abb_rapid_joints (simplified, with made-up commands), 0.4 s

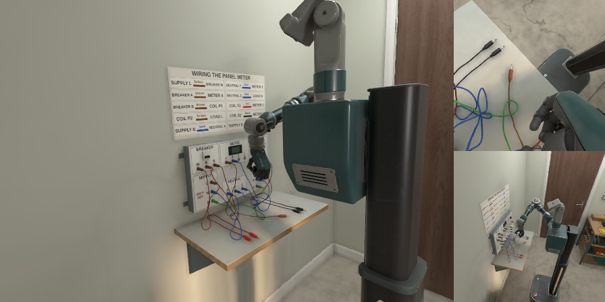R joints 116 43 -119 125 -85 77 66, 447 -130 212, 64 2 -77, -74 -22 -63, 11, tips 18 28 107, 17 66 108, 6 43 74, -10 40 66, -22 39 60. Torso joints 720. Base. Camera -235 580 474, 76 -63 -15, -64 -76 -6
MoveAbsJ [115.9,42.9,-118.5,124.8,-85.4,76.9,66.3], v10, fine, tool0;
g_MoveTo 11.3;
Set_thumb [17.6,28.2,106.7];
Set_index [17.4,65.8,107.7];
Set_middle [6.1,43.4,74.3];
Set_ring [-9.6,40.0,65.9];
Set_little [-21.5,39.5,59.7];
Set_torso [720.5];
Set_base [0.0,0.0,0.0];

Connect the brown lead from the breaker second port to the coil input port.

MoveAbsJ [112.8,47.4,-124.5,126.5,-85.0,77.3,83.7], v300, fine, tool0;
g_MoveTo 11.5;
Set_thumb [17.3,27.8,105.8];
Set_index [16.8,66.2,107.9];
Set_middle [6.0,43.6,74.6];
Set_ring [-9.6,40.0,66.0];
Set_little [-21.4,39.5,59.8];
Set_base [0.3,0.0,0.0];
